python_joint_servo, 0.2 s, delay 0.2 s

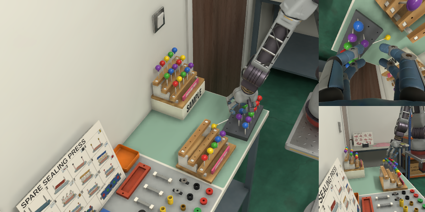R joints -36 13 145 -53 23 47, 581 141 155, 29 -18 -94, 76 64 11, 31, tips 18 -23 147, 18 24 147, -18 24 146, -18 -23 146. Torso joints 463. Base. Camera 158 1352 1350, 41 -61 -68, -86 -51 -7
arm.servo_j([-0.635, 0.235, 2.524, -0.926, 0.408, 0.824])
arm.gripper.move(0.031)
arm.move_thumb(0.018, -0.023, 0.147)
arm.move_index(0.018, 0.024, 0.147)
arm.move_middle(-0.018, 0.024, 0.146)
arm.move_ring(-0.018, -0.023, 0.146)
torso.move(0.463)
base.move(0.000, 0.000, 0.000)

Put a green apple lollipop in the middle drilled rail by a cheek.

arm.servo_j([-0.632, 0.284, 2.474, -0.689, 0.643, 1.073])
arm.move_thumb(0.018, -0.023, 0.146)
arm.move_ring(-0.018, -0.024, 0.147)
